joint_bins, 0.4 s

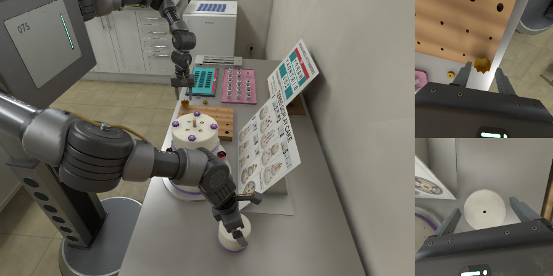R joints 79 15 -119 55 -39 -1 -63, 693 -191 884, 32 12 -94, 35 -94 0, 110. L joints 83 66 -125 110 -52 -16 47, 366 456 893, 0 0 -100, -99 -12 0, 53. Torso joints 878. Base. Camera 670 -595 1579, -13 74 -66, 98 17 0

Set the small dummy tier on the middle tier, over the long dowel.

116 121 125 108 136 133 122 255 128 128 128 128 128 128 128 123 128 128 128 128
